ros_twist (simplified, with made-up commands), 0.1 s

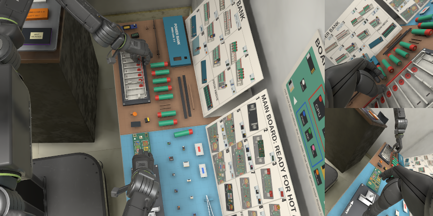R 409 -101 935, 0 0 -100, 9 100 0, 81, tips 13 -10 103, 18 89 104, 3 90 105, -11 90 102, -24 88 86. L 473 310 899, 7 0 -100, -99 10 -7, 12, tips 13 -27 104, 20 -51 105, 5 -51 105, -8 -34 55, -18 -33 50. Base. Camera 417 -417 2140, 7 39 -92, 99 -16 1

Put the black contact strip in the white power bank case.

right_twist: {linear: {x: 0.000, y: 0.000, z: 0.000}, angular: {x: 0.00, y: 0.00, z: 0.00}}
right_gripper: {position: 0.081}
right_thumb: {thumb_x: 0.000, thumb_y: 0.000, thumb_z: 0.000}
right_index: {index_x: 0.000, index_y: 0.000, index_z: 0.000}
right_middle: {middle_x: 0.000, middle_y: 0.000, middle_z: 0.000}
right_ring: {ring_x: 0.000, ring_y: 0.000, ring_z: 0.000}
right_little: {little_x: 0.000, little_y: 0.000, little_z: 0.000}
left_twist: {linear: {x: 0.092, y: 0.158, z: 0.026}, angular: {x: 0.00, y: 0.00, z: 0.09}}
left_gripper: {position: 0.013}
left_thumb: {thumb_x: 0.000, thumb_y: 0.013, thumb_z: -0.003}
left_index: {index_x: 0.000, index_y: 0.000, index_z: 0.000}
left_middle: {middle_x: 0.000, middle_y: -0.009, middle_z: 0.000}
left_ring: {ring_x: 0.000, ring_y: 0.000, ring_z: 0.000}
left_little: {little_x: 0.000, little_y: 0.000, little_z: 0.000}
cmd_vel: {linear: {x: 0.000, y: 0.000}, angular: {z: 0.00}}
